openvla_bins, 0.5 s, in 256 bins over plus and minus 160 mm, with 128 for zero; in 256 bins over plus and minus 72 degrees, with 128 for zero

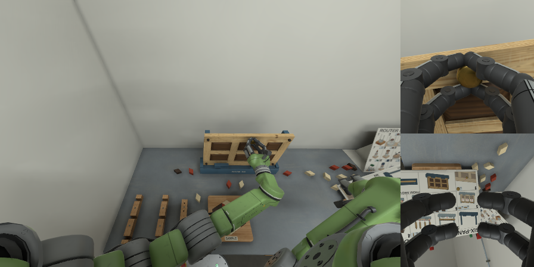R 547 219 478, 54 34 77, -23 -82 53, 20, tips 18 -18 131, 18 18 130, -18 18 131, -18 -18 130. L 263 45 698, 0 -71 71, 99 12 12, 0, tips 21 3 144, 18 -9 145, -18 -2 143, -18 10 146. Base. Head 0 45. Camera 837, 0 -71 -71

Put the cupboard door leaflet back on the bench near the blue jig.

128 128 128 128 128 128 39 128 128 128 128 128 128 128 128 128 128 128 128 129 128 128 128 128 128 71 127 137 129 128 117 130 128 116 130 128 139 130 128 128 128 128 128
